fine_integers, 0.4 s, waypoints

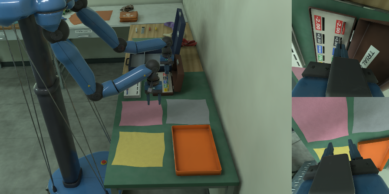R 489 -79 142, 0 0 -100, 100 1 0, 50. L 581 382 73, 0 0 -100, 100 0 0, 4. Base. Camera 505 -1400 1070, -4 83 -56, 100 1 -5
48873,-7901,14170,-22124,-22288,-92,4973,58117,38225,7306,-22193,-22179,47,404,0,0,0

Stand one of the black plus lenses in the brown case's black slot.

48860,-7904,14173,-22124,-22288,-92,4973,58139,38231,6253,-22202,-22195,13,441,1,17,0
